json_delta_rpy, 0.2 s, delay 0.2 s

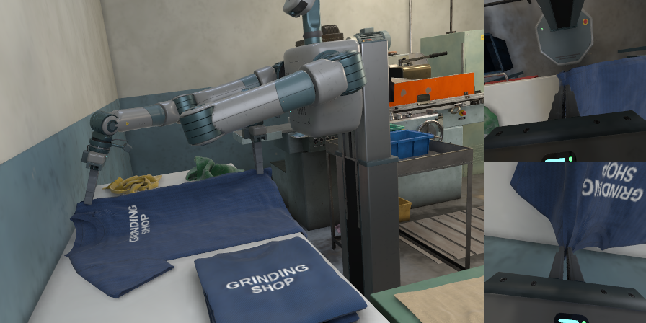R 867 -36 933, 37 0 -93, 0 100 0, 7. L 282 -35 932, 0 0 -100, 0 100 0, 4. Base. Camera 618 1250 1287, -21 -95 -23, -97 24 -11

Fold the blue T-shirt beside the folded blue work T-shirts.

{"right": {"position": {"x": -0.3, "y": 0.0, "z": 14.0}}, "left": {"position": {"x": 0.1, "y": 0.0, "z": 14.1}}}
